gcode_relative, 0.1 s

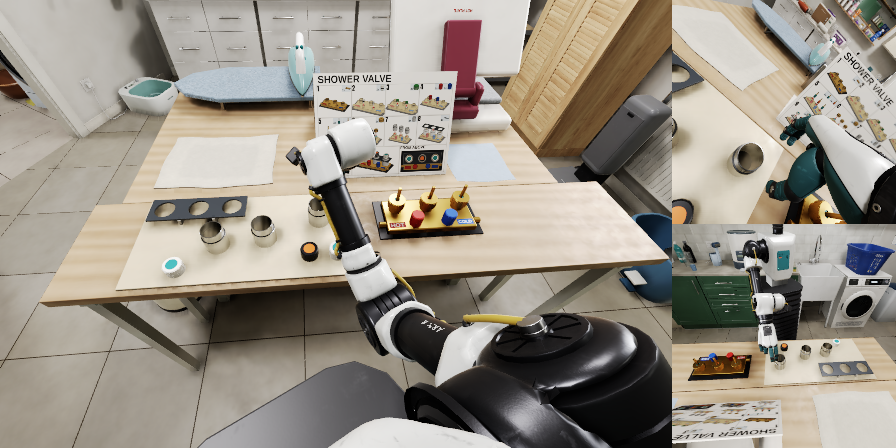R 542 -292 132, 0 0 -100, 96 -28 0, 64, tips 15 7 124, 24 86 125, 7 86 125, -10 40 66, -22 39 60. Base. Camera 81 -41 630, 54 -32 -78, -48 -88 2

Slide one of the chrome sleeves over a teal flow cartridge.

G91 G1 X3.0 Y7.1 Z-9.0 A0.0 B0.0 C1.0 S64.2
